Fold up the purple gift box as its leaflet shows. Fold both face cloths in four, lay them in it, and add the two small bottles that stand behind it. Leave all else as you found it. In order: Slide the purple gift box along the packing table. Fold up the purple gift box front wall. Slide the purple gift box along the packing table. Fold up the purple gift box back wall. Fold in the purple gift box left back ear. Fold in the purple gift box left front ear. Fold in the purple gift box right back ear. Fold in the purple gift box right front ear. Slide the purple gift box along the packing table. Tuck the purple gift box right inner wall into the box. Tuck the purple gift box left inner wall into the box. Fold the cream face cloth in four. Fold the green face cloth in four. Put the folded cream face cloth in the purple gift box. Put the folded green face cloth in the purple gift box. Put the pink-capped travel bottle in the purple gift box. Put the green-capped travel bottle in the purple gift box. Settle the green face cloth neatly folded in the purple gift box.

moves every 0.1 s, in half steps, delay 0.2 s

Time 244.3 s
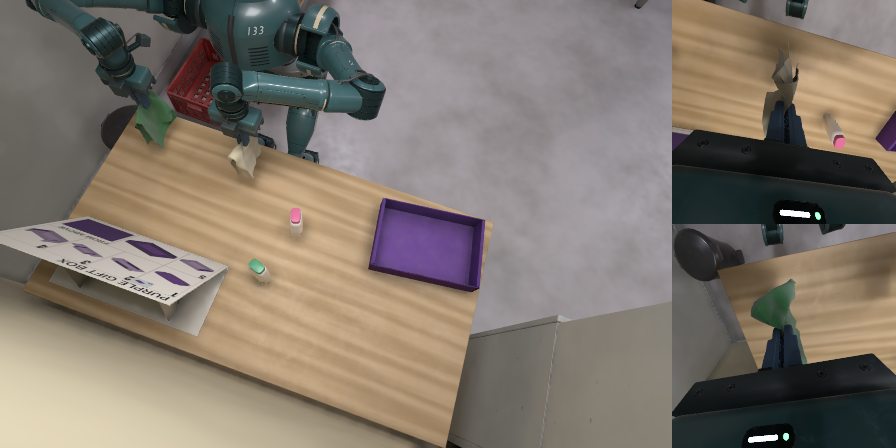C570 R386721411499600500596501473003e335684462 L451721386500600500595500468003e522687397

hold
hold
hold
hold
hold
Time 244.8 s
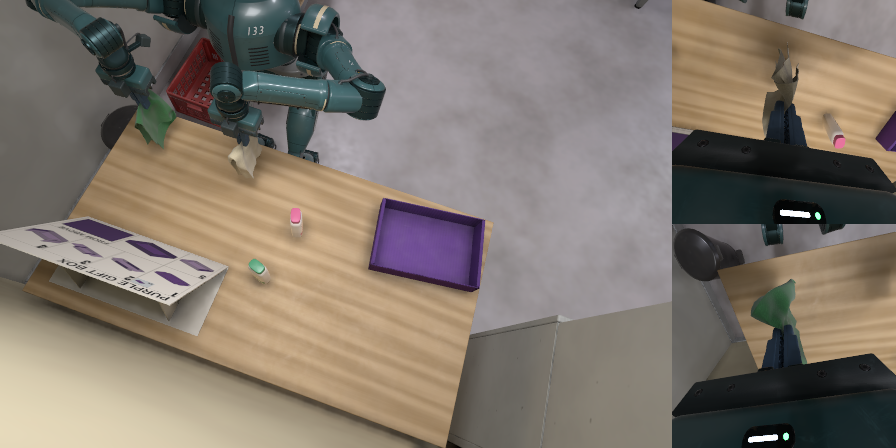C570 R386721411499600500596501473003e335684462 L451721386500600500595500468003e522687397

B500501500
B500504500
B500508500
B500513500
B500517500
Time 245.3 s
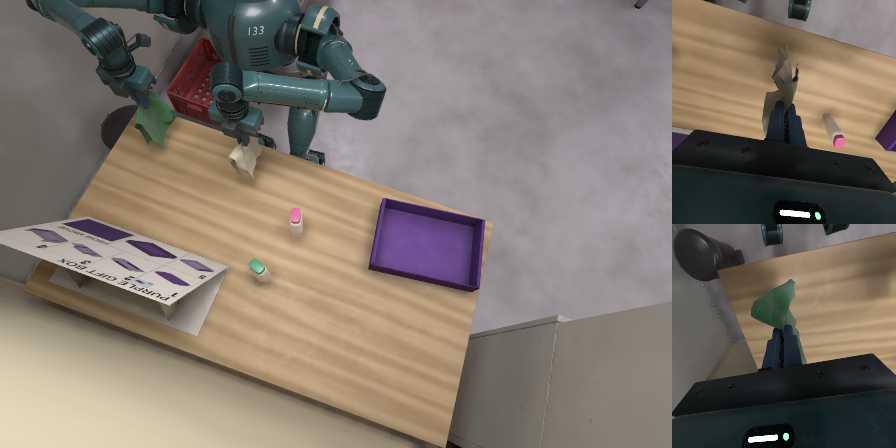C570 R386721411500600500596501473003e335684462 L452721386500600500595500468003e523687397

B500520500
B500523500
B500526500
B500529500
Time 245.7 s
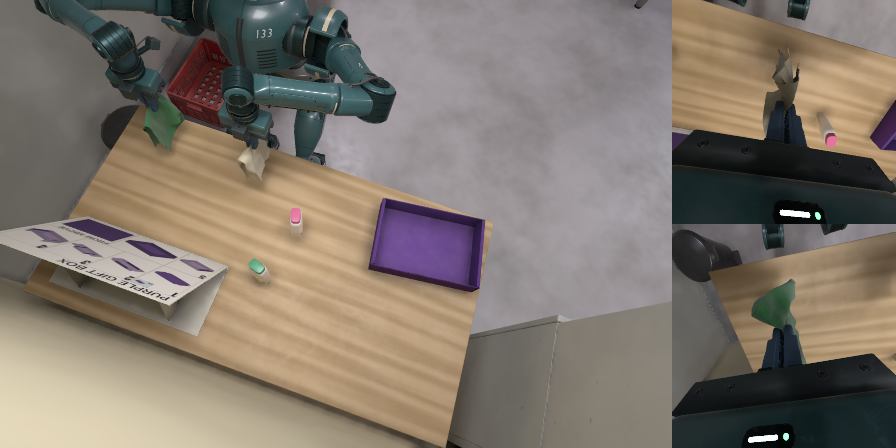C570 R392721409499600500596501473003e341684460 L458721383500600500595500468003e529686394

B500532500
L500500500 B500535500
B500536500
B500537501
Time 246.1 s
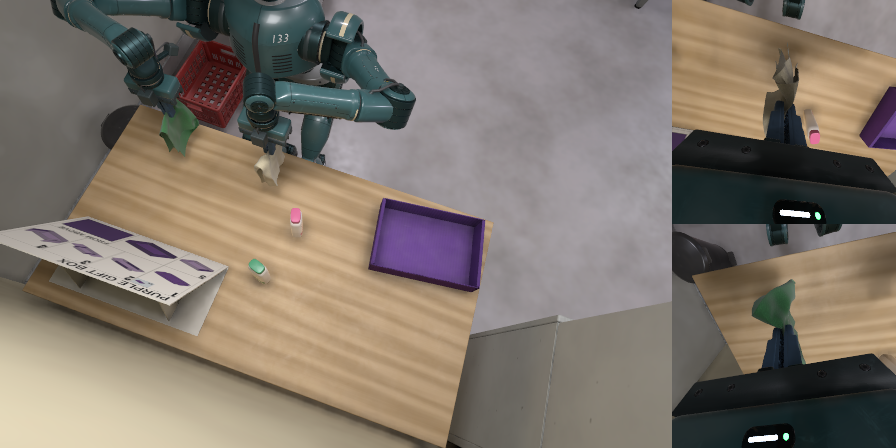C570 R404721405500600500596501473003e353684456 L469721380500600500595500468003e541686390

B500538501
B500539500
B500540500
B500539500
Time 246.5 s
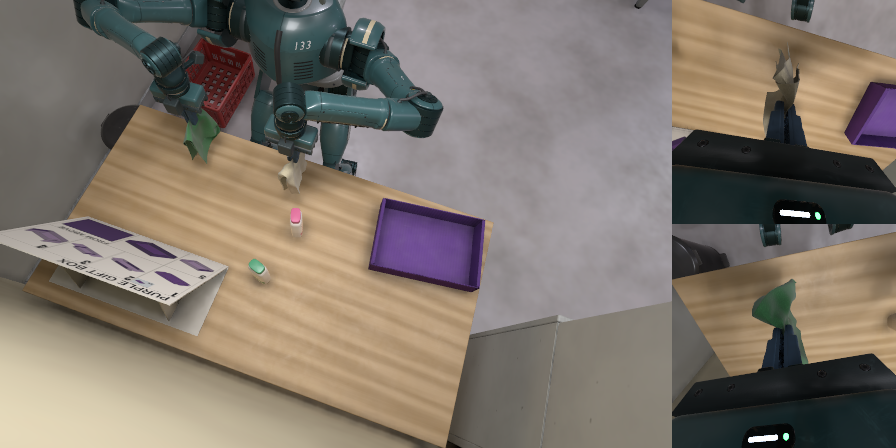C570 R419721399499600500596501473003e368684450 L485721374500600500595500468003e556686385

B500538500
B500537500
B500535500
B500533500
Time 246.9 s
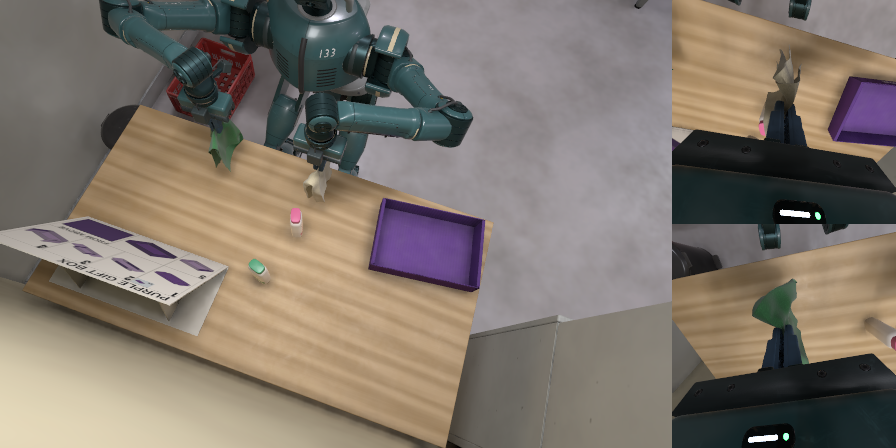C570 R435721394499600500596501473003e384684445 L500721369500600500595500468003e572686380

B500531500
B500529500
B500525500
B500522500
